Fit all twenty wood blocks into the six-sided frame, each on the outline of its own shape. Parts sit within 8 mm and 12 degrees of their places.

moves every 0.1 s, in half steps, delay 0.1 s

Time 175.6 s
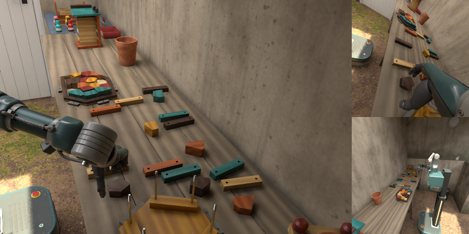C531 R462631387499600499502501600075t515501624i524592625m506592625r490540566l478539559e391572389

B499484500
B499492500
hold
hold
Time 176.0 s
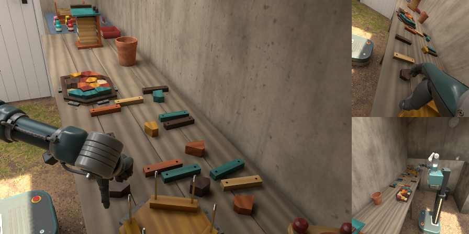C531 R464631381499600499502501600075t515501624i524592625m506592625r490540566l478539559e393572384

hold
hold
hold
hold
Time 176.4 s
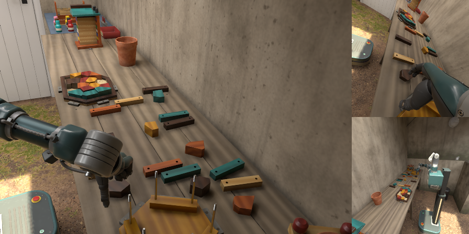C531 R464631382499600499502501600075t515501624i524592625m506592625r490540566l478539559e393572385

hold
R497506507
R499516518500498500500
R501522539500494500500
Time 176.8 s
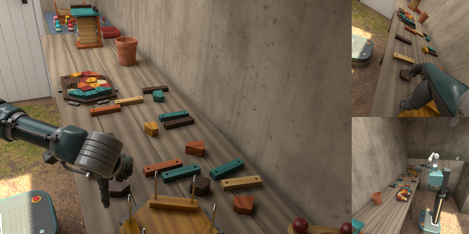C531 R464632382499600499502501600075t515501624i524592625m506592625r490540566l478539559e393572385

R503520558500490500500
R504512566500490500500
R504502564500490498500
R502498545500492498500
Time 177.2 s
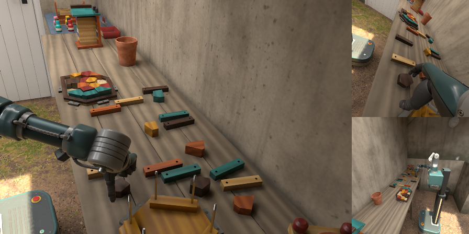C531 R466636394498600499495501600075t515501624i524592625m506592625r490540566l478539559e394573385

R499496524
R498498510
hold
hold
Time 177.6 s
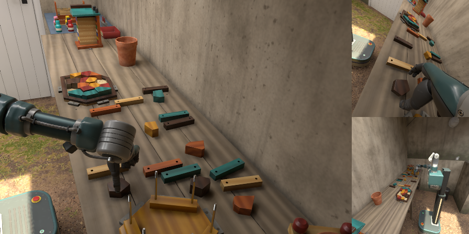C531 R466636398499600499492501600075t515501624i524592625m506592625r490540566l478539559e394573386

hold
R496506501t500506500i500495500m500495500
R495514503
R497524504t500505500i500495500m500495500
R497530506t500505500i500495500m500495500
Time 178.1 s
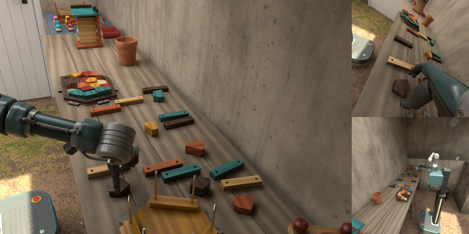C531 R466639399499600499492501600066t515506624i524587625m506588625r490540566l478539559e394573386

R497528504t500505500i500495500m500495500
R497520504t500505500i500495500m500495500
R496510501t500505500i500495500m500495500
Rt500504500i500495500m500495500
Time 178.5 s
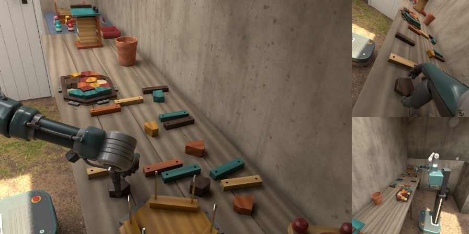C531 R466644399499600499492501600055t515512624i524581625m506582625r490540566l478539559e395574387

Rt500504500i500495500m500495500
Rt500504500i500495500m500495500
Rt500501500i500499500m500499500
R498498502t500506499i499498499m500499499r500500499l501500499
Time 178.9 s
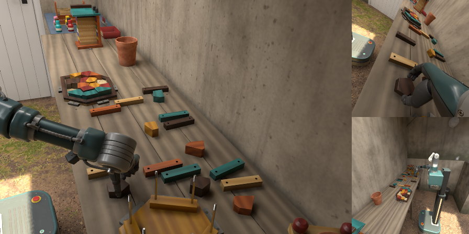C531 R466644399499600499492501600048t515514624i524577625m506577626r490540566l478539559e395574387

Rt501511499i499496500m500497499r500500497l501500497
Ri499496500m500496499
Rt501510499i499494499m500494499r500500497l501500497
Ri499493499r500500497l500500498
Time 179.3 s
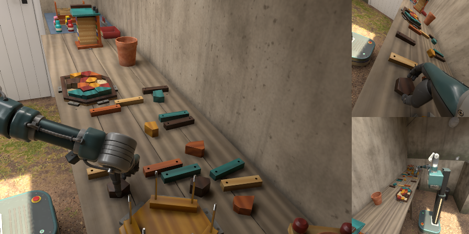C531 R466644399499600499492501600047t515516624i524577626m506577625r490540563l479539556e395574387

Rr500500497l500500498
Rt500510499r500500497l500500498
hold
R496496501r500501497l500501498
R496484501
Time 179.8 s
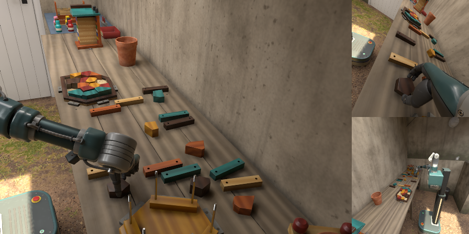C531 R466644399499600499492501600046t515515624i524577625m506576625r490540559l479540554e395574387

R497470504
R498452512500502500500t501511499r499501499l500501499
R497440526
R498440553500506500500
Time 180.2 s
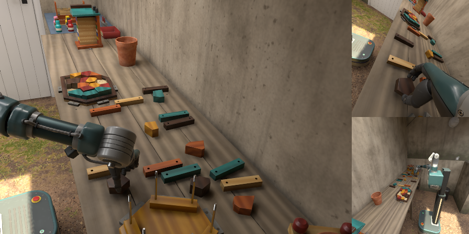C531 R467637400499600499493501600046t515515624i524577625m506576625r490541557l478541552e393573385

R499448581500508500500r500501499l500501499
R500464610500508500500
R501478624502510500500
R498486630502510500500
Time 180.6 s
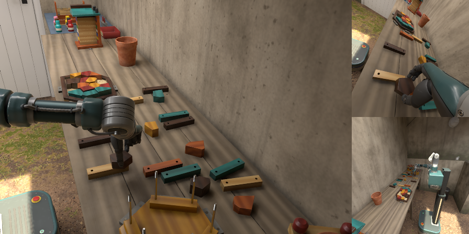C531 R467629415499600499498501600046t515515624i524577625m506576625r490542556l478542551e392572384

R496488631500510500500
R492490631500510500500
R490492630502510500500
R486492630502510500500
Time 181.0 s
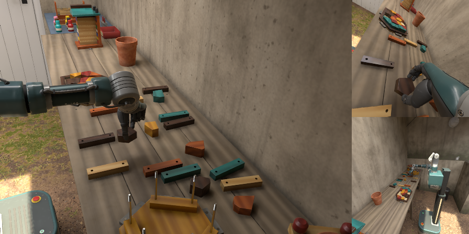C531 R467627443499600498505502600046t515515624i524577625m506576625r490542556l478542551e396572387

R482492627500510498500
R476494626500510498500e539494532
R472496625502510500500e540490536
R468496624502510500500e543494543
